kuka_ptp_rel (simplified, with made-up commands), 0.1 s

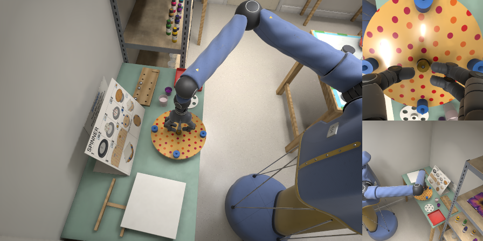R joints 100 18 -110 97 -72 7 156, 757 9 97, 0 0 -100, 97 23 0, 30, tips 0 -26 158, 15 25 160, -15 26 160. Torso joints 698. Base. Camera 599 550 1114, 14 -50 -85, -93 -37 6

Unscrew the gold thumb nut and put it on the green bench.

PTP_REL {A1 -0.52, A2 -0.06, A3 -0.31, A4 -0.11, A5 0.42, A6 -0.69, A7 2.16}
GRIP(24.7)
